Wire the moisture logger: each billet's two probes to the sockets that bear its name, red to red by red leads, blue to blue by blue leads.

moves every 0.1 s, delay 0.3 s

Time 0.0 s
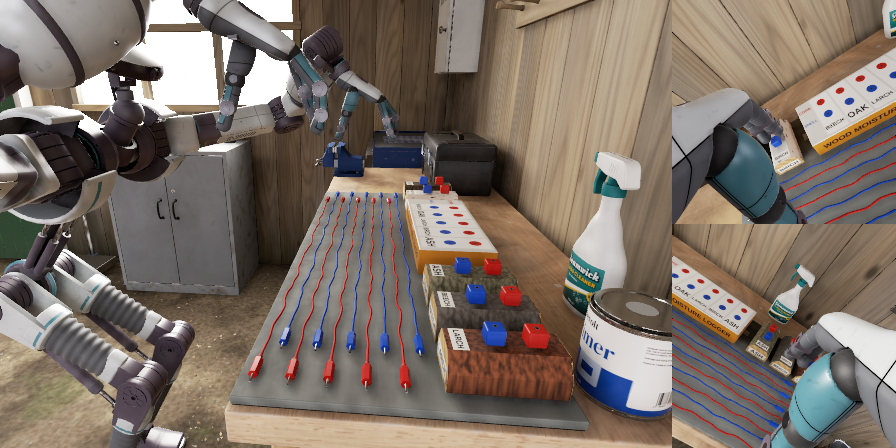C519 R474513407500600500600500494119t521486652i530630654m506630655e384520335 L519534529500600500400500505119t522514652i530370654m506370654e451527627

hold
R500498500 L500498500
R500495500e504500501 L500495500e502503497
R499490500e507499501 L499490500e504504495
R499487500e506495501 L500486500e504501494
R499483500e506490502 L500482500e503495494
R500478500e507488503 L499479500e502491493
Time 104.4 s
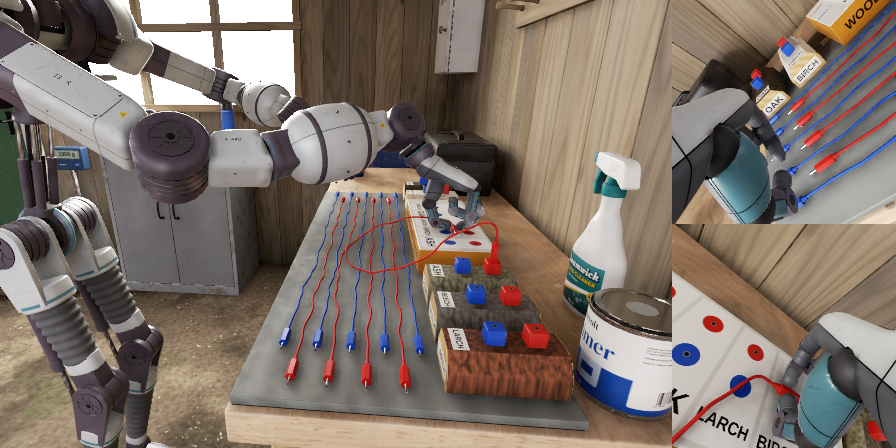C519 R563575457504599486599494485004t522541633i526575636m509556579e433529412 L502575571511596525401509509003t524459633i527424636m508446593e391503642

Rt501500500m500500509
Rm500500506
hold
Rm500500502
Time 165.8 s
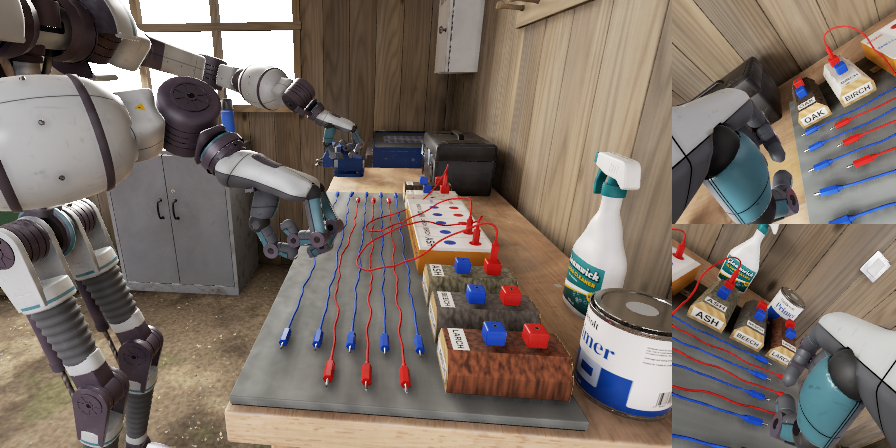C519 R484562379514597482597483480003t524541633i527575636m508554593e356516326 L503563586515598512401515502004t524459633i527424635m509446593e379491650

R492522491496497503500 L493522503
R497516496499499501500 L497516501
R499509499 L499508500
hold
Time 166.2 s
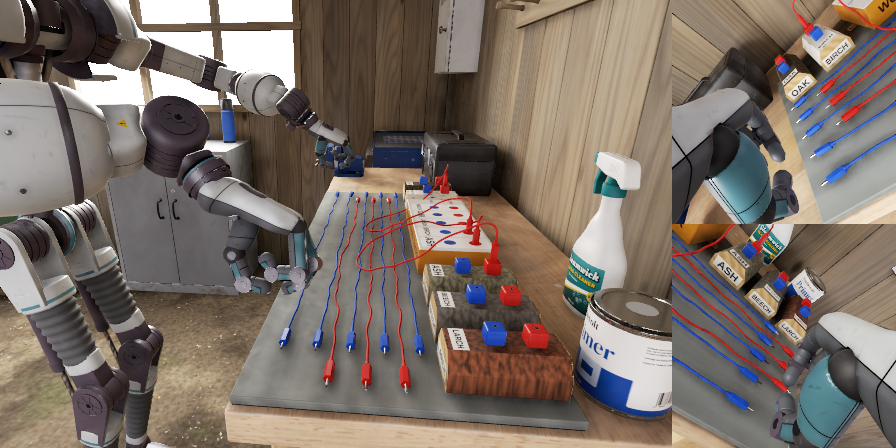C519 R478572372506596473599491491003t524541633i527575636m508554593e352512323 L497573589511596525401509509004t524459633i527424635m509446593e379493650

hold
hold
R501503502 L501503498
R502506504501500500500 L501506495499499500500
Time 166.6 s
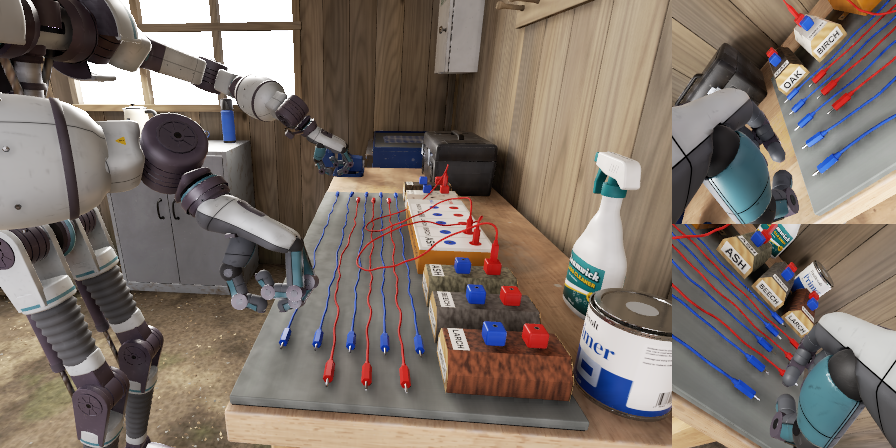C519 R478574372506596473599491491003t524541633i527575636m508554593e352513323 L497574589511596525401509509004t524459633i527424635m509446593e379493650

R503511507503500500500 L502511491498499501500
R505515510505499500500 L503514488496499501500
R505518510506499500500 L503518487495498501500e508508495
R504519509506499500500 L503520488494497501500
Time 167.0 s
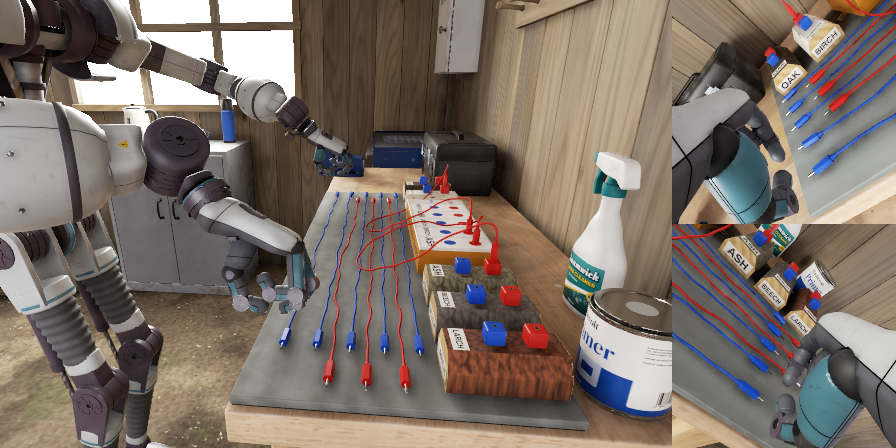C519 R478578374506597476599492491003t524541633i527575636m508554593e353515324 L498578586510597523401508508004t524459633i527424635m509446593e381495649

R503519508505499500500 L502519490495498501500
R502519506504500500500 L501519492496499501500
R501515503 L501515495
R501511501501500500500 L500512498
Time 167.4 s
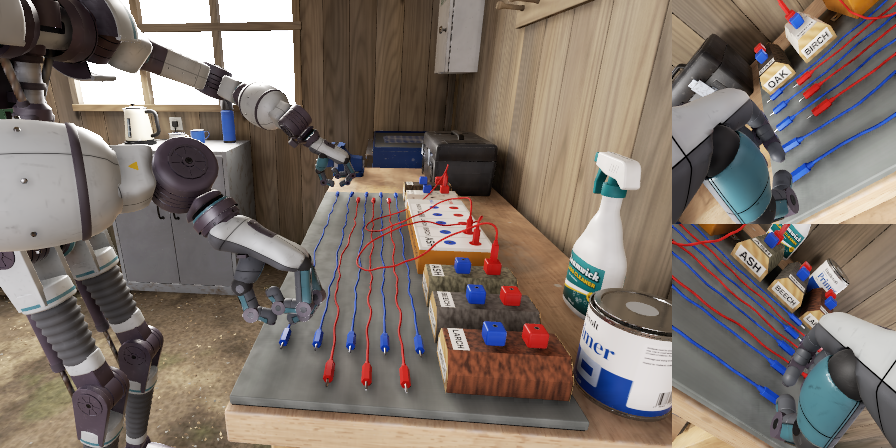C519 R480585378506598483599493492003t524541633i527575636m508554593e353519326 L499585581508598516400507504004t524459633i527424635m509446593e384500646

R500508501 L500509499
R500505501 L500505499
L500502500
hold
